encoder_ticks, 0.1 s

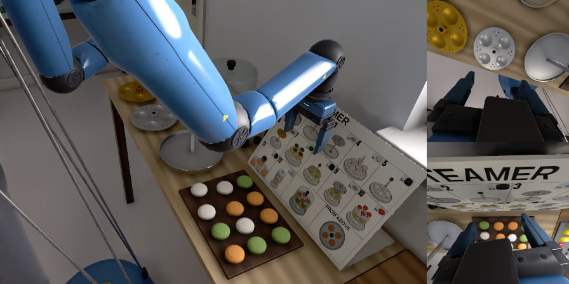R joints -6 27 76 0 -103 6, 593 -164 202, 0 1 -100, 0 -100 -1, 94. L joints 22 3 111 0 -114 -22, 415 346 205, 0 1 -100, 0 -100 -1, 94. Torso joints 788. Base. Camera -47 -577 744, 49 60 -63, 80 -60 5
1976,2359,2915,2049,871,2120,94,2297,2082,3307,2047,756,1797,94,788,0,0,2048

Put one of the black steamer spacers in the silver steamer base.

1977,2361,2909,2048,873,2120,94,2296,2084,3304,2047,757,1798,94,788,12,47,2025
